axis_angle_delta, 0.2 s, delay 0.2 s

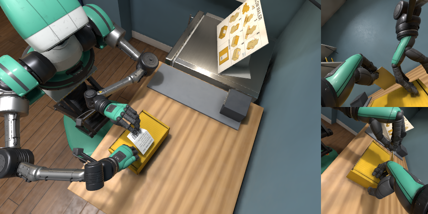R 553 -167 946, 1 1 -100, 0 100 1, 38, tips 15 20 124, 21 74 125, 4 74 125, -13 75 122, -28 77 109. L 536 -71 1035, 88 8 -48, -48 -2 -88, 0, tips 15 -42 123, 21 -51 126, 3 -51 125, -12 -43 119, -27 -48 109. Base. Camera 742 -258 1724, -24 42 -87, 80 59 6

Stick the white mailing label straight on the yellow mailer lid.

right position: 0.2 -0.1 0.3; rotation: -0.74 0.67 -0.04 0.7; gripper: 4.0; thumb: 0.0 0.1 0.0; index: 0.0 0.0 0.0; middle: 0.0 0.4 0.2; ring: 0.0 0.1 0.0; little: 0.0 0.1 0.0
left position: 0.0 0.0 -0.4; rotation: 0.68 0.21 -0.70 0.4; thumb: 0.2 -2.8 -1.5; index: -0.3 2.3 -1.3; middle: 0.2 1.2 -0.7; ring: 0.0 -0.1 0.0; little: 0.0 0.0 0.0
base: 0.0 0.0 0.0
